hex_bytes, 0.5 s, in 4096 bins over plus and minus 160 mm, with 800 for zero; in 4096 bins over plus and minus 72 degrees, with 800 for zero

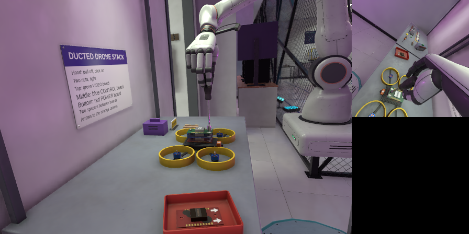R 122 72 816, -3 100 1, -40 0 -92, 45, tips 21 33 176, 34 100 178, 9 100 178, -14 58 93, -30 56 84. Base. Camera 1215, -2 25 97, 100 8 0

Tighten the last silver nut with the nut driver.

7F18028127F57FA473BBE8028298008007CE8008007CE800800800800800800800800800800
